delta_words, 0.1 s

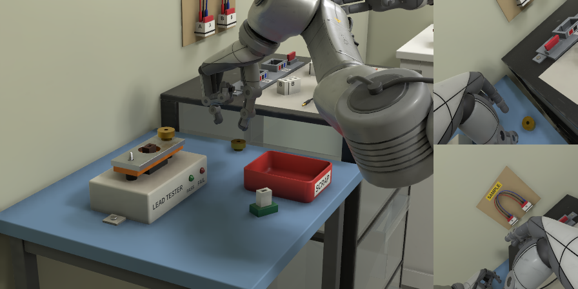R 249 213 1300, -67 11 -73, -72 14 68, 104, tips 9 -10 133, 25 112 135, 7 113 135, -11 113 131. L 21 381 1135, 0 100 0, 80 0 -60, 20, tips 14 -25 134, 17 -76 135, 7 -47 75, -11 -44 65. Camera 443, 0 35 94, 100 1 0

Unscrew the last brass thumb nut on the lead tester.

R right 0 tipaway 0 L left 25 up 25 near 35 cw 8 open 1t500500500i500500500m500500505r500501506
